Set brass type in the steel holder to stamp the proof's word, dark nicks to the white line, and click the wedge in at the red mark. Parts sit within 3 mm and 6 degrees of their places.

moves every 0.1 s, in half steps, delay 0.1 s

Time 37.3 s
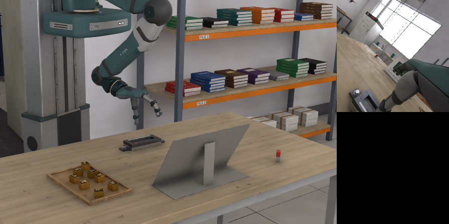C517 R485646707542588477572453449096t515488623i521606624m504606625e493549696

hold
Rm500498500
Ri498500500m500481499
Ri496500500m500456485
Ri495500500m501444462
Rm502458456
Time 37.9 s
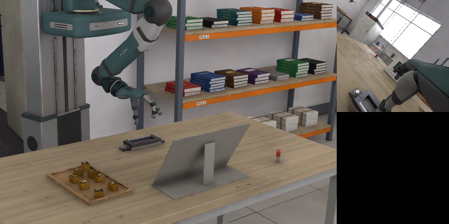C517 R485646707542588477572453449087t515488623i518605624m504574618e493549696

Ri498500500m502481468
hold
Rm501498493
Rt500501500i499499500m500500495
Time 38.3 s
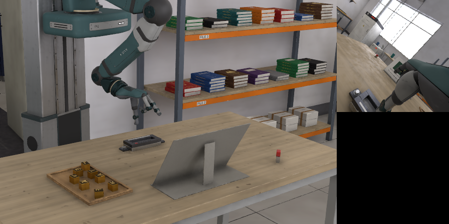C517 R485646707542588477572453448072t515488623i516605624m506544579e493549696

R493494493505506503500t500511501i499489501
R480484479512514508500t500514501
R460476456523530513500t500515501i500485501
R438474431536548522500t500513500i500487500
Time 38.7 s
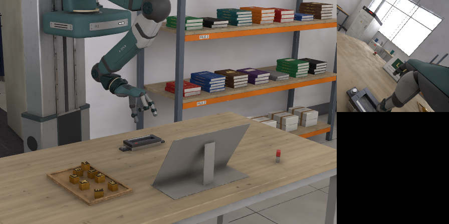C517 R482644704536591480569459441055t515499624i515595625m506544574e492546693

R420476415546562524500t500513500i500487500
R413480407550568522500t500513500i500489500
R407484406553570519500t500512500i500488500
R403486403556572516500t500510500i500489500
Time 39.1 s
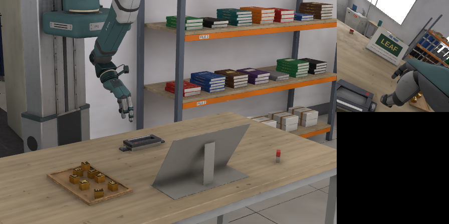C517 R466640688517598500539493408032t515514624i515579625m506544574e473521673

R399486400556572514500t500508500i500495500
R394488400558570510500t500502500i500496500
R391490400558566508500t500502500i500498500
R391492400557562505500t500506498i501490498m500500499
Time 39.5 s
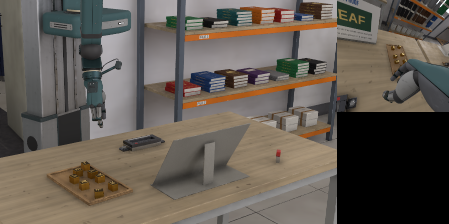C517 R447638669518593532488534407020t515522624i515571625m506544574e443494667

R405492416547550503500t500501500i500498500m500499500
R428494439533536501500t501509498i501491498m500500498
R459498465520520499500t500498501i500504501m500500501
hold
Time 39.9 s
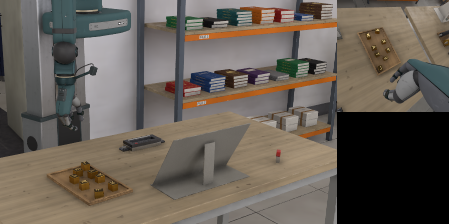C517 R430636655530581551460559430011t516528623i516564624m506543573e424489667

Ri499506501
R500500500500500500500
R500500500
hold
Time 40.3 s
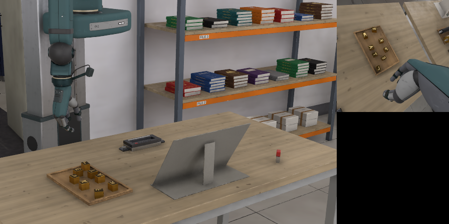C517 R429636654531580552459560432017t515524624i515570625m506543575e422490666

B502500506
B509500521
B516501539
R506500499 B521501552
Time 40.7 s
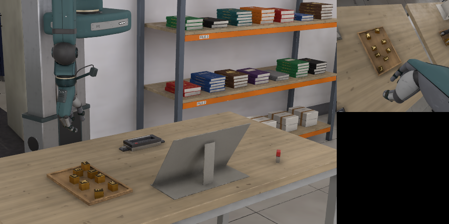C517 R434636654529580553462560430018t515524625i515570625m506543575e425490666

B521501552
B517501541
B509500523
hold
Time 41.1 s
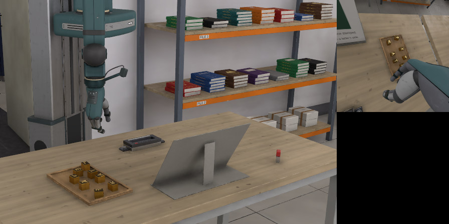C517 R455636653521580556471560425018t515524625i515570625m506543575e444490665

R496500499
hold
hold
R502502480493494499500
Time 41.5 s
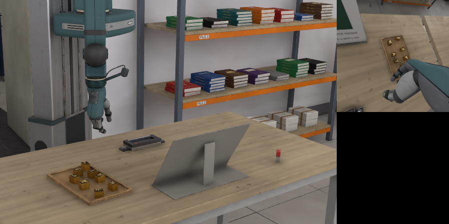C517 R455636653521580556472560425018t515524625i515570625m506543575e445490665

R502504458484486499500
R502508426474474498500
R503514400465464499500
R504520384459460502500
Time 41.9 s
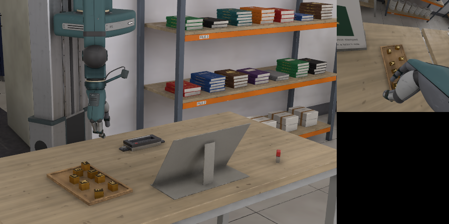C517 R455637642515587548483550415018t515524625i515570625m506543575e445492664

R504526378455458506500
R504534381453460508500
R502542385454462511500
R504556395458466512500
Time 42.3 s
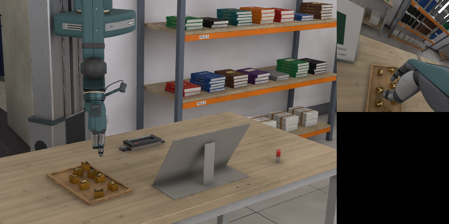C517 R455644616501598521509521403018t515524625i515570625m506543575e445501660

R503566411463472512500
R500562442475482509500
R500550472486490506500
R500528492
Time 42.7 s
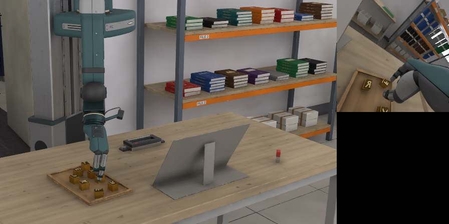C517 R456656599491600500525502403018t515524625i515570625m506543575e445518655

hold
R500502500
hold
Rt500501500
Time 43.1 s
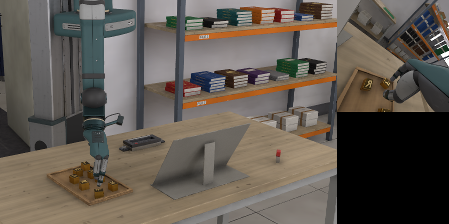C517 R456659598491600498526500404018t515524625i515570625m506543575e445523655

R501502493t500504500i500498500m500500499
R504504484t500502500
R504510482t500503500i500498500
R504514484499502499500t499500500
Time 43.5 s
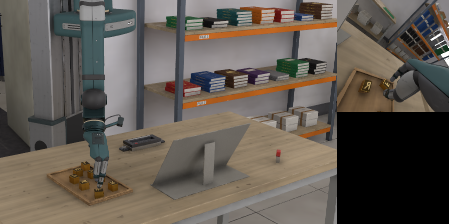C517 R456660596491600498526500404015t515526625i515568625m506543574e445524654

R501516490t499500500m500500501
R501518496500500500500t500499500
R501518499
R501516501
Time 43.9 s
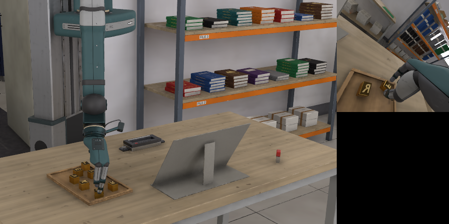C517 R456663594491600498526500403014t515526625i515568625m506543574e445528654

R500508500
hold
hold
Rt500505500i500495500
hold
